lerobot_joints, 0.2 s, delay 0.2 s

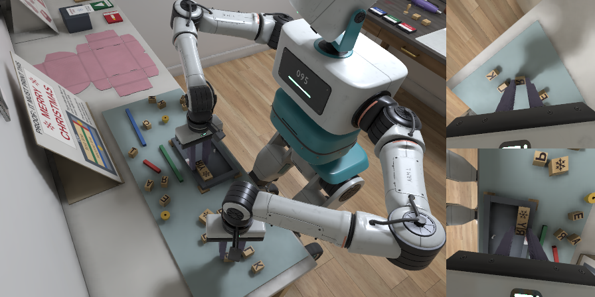R joints 102 21 -106 101 -81 77 164, 427 -53 844, 0 0 -100, 100 5 0, 34. L joints 99 48 -105 99 -85 81 -65, 478 246 836, 0 0 -100, 91 -42 0, 27. Torso joints 288. Base. Camera 692 503 1626, -35 -56 -75, -88 47 7
{"right_j1.pos": 101.8, "right_j2.pos": 21.0, "right_j3.pos": -105.9, "right_j4.pos": 100.6, "right_j5.pos": -81.2, "right_j6.pos": 76.6, "right_j7.pos": 163.9, "right_grip.pos": 27, "left_j1.pos": 98.7, "left_j2.pos": 48.1, "left_j3.pos": -104.9, "left_j4.pos": 98.7, "left_j5.pos": -85.4, "left_j6.pos": 80.7, "left_j7.pos": -65.5, "left_grip.pos": 21, "t1.pos": 288.3, "forward.pos": 0.0, "left.pos": 0.0, "turn_left.pos": 0.0}

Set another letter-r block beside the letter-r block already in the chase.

{"right_j1.pos": 103.2, "right_j2.pos": 22.6, "right_j3.pos": -104.9, "right_j4.pos": 101.4, "right_j5.pos": -79.8, "right_j6.pos": 78.0, "right_j7.pos": 163.5, "right_grip.pos": 31, "left_j1.pos": 101.0, "left_j2.pos": 48.0, "left_j3.pos": -103.4, "left_j4.pos": 99.0, "left_j5.pos": -83.5, "left_j6.pos": 83.6, "left_j7.pos": -65.2, "left_grip.pos": 18, "t1.pos": 288.3, "forward.pos": 0.0, "left.pos": 0.0, "turn_left.pos": 0.0}
